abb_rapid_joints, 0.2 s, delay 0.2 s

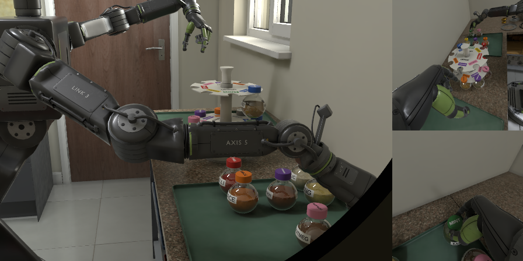R joints 58 37 -37 42 43 -42 58, 725 -451 101, 44 36 -82, 64 -76 1, 21, tips 15 21 124, 15 70 125, 7 44 70, -10 40 62, -21 39 56. L joints 104 56 -85 53 127 -95 -39, 513 378 340, -26 -22 -94, -64 77 0, 48, tips 15 -4 124, 15 -89 126, 7 -43 74, -10 -40 66, -22 -39 59. Torso joints 448. Base. Camera 264 -1141 489, 16 94 -29, 99 -17 0
T_ROB_R: MoveAbsJ [58.2,36.8,-36.9,42.4,42.7,-41.9,58.0], vmax, fine, tool0;
T_ROB_R: g_MoveTo 20.7;
T_ROB_R: Set_thumb [15.1,21.5,124.3];
T_ROB_R: Set_index [15.5,70.2,125.4];
T_ROB_R: Set_middle [6.6,44.0,70.3];
T_ROB_R: Set_ring [-9.7,40.1,62.3];
T_ROB_R: Set_little [-20.8,39.3,56.1];
T_ROB_L: MoveAbsJ [103.8,56.5,-85.4,53.2,126.9,-95.4,-39.0], vmax, fine, tool0;
T_ROB_L: g_MoveTo 47.5;
T_ROB_L: Set_thumb [15.5,-3.7,124.1];
T_ROB_L: Set_index [14.9,-89.1,125.6];
T_ROB_L: Set_middle [6.6,-43.3,74.2];
T_ROB_L: Set_ring [-9.9,-40.4,65.8];
T_ROB_L: Set_little [-21.6,-39.3,59.3];
Set_torso [447.9];
Set_base [0.0,0.0,0.0];

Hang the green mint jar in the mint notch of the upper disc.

T_ROB_R: MoveAbsJ [61.2,39.2,-35.3,46.0,50.2,-48.0,47.7], vmax, fine, tool0;
T_ROB_R: g_MoveTo 5.7;
T_ROB_R: Set_thumb [17.0,42.2,118.8];
T_ROB_R: Set_index [18.1,49.1,119.3];
T_ROB_R: Set_middle [6.6,44.1,65.8];
T_ROB_R: Set_ring [-9.7,40.1,58.8];
T_ROB_R: Set_little [-20.7,39.3,53.6];
T_ROB_L: MoveAbsJ [103.8,56.5,-85.4,53.3,126.9,-95.4,-39.0], vmax, fine, tool0;
T_ROB_L: Set_thumb [15.5,-3.0,123.9];
T_ROB_L: Set_index [14.9,-89.6,125.5];
T_ROB_L: Set_middle [6.7,-43.3,73.6];
T_ROB_L: Set_ring [-9.9,-40.4,65.5];
T_ROB_L: Set_little [-21.0,-39.4,58.8];
Set_base [0.0,0.1,0.0];
